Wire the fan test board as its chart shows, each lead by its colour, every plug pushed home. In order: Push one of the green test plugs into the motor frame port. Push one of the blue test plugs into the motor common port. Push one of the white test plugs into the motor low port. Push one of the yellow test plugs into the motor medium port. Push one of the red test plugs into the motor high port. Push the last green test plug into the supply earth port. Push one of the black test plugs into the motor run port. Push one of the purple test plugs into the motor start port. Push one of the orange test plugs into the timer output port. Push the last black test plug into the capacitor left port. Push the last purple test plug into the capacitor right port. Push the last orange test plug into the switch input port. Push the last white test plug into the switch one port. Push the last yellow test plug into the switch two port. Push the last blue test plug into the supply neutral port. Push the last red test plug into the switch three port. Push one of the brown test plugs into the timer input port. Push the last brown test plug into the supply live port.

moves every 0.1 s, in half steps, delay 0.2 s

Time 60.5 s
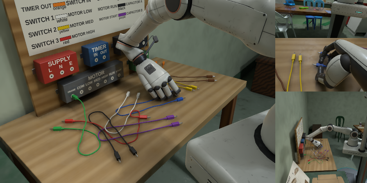C530 R532626466545587519540499409000t525551653i526579656m509562599r486557588l470556580e533521407

Rt502509496i502490495m500500496r500501496l500501497
Rt501508497i501491496m500500496r499501496l500501497
Rm500500496r499501496l500501497
Rt502509496i502490495m500501497l500501497
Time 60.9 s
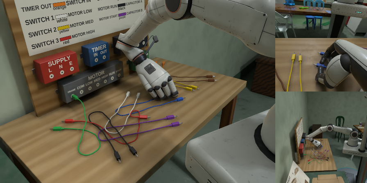C530 R532626466545587519540499409000t525551654i526579656m509562593r486558583l470558575e533521407

Rt502511495i503488493m500501497r500502498
R503494499t502514493i503485491m500502498l500501499
R503488499t501510496i501489494m500502498r500502498l500501499
R503478499t501508497i501492496r499502498
